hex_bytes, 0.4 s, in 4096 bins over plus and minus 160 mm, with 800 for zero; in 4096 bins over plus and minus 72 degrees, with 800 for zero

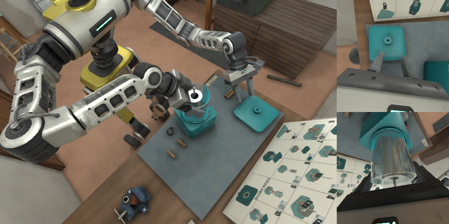R 21 517 324, 59 80 11, -19 0 98, 100. L 214 621 385, 26 82 -52, -90 0 -44, 47. Base. Camera 707, -12 87 47, 99 14 0

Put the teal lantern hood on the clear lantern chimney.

8018007FE800800800000800800800800800800933800800800
